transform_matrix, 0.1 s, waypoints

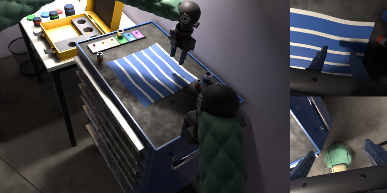R 719 -174 1099, 0 0 -100, 0 -100 0, 110. L 888 264 1046, 0 0 -100, 22 -97 0, 49. Base. Camera 425 -411 1688, 30 59 -75, 93 -35 9
right matrix: 1.000 -0.001 -0.002 0.719 -0.001 -1.000 -0.003 -0.174 -0.002 0.003 -1.000 1.099; gripper: 0.110
left matrix: 0.975 0.223 -0.005 0.888 0.223 -0.975 0.003 0.264 -0.004 -0.004 -1.000 1.046; gripper: 0.049
base: 0.000 0.000 0.000

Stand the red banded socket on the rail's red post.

right matrix: 1.000 -0.001 -0.001 0.719 -0.001 -1.000 -0.002 -0.175 -0.001 0.002 -1.000 1.099
left matrix: 0.975 0.222 0.003 0.935 0.222 -0.975 0.004 0.177 0.004 -0.003 -1.000 1.043
base: 0.000 0.000 -0.001
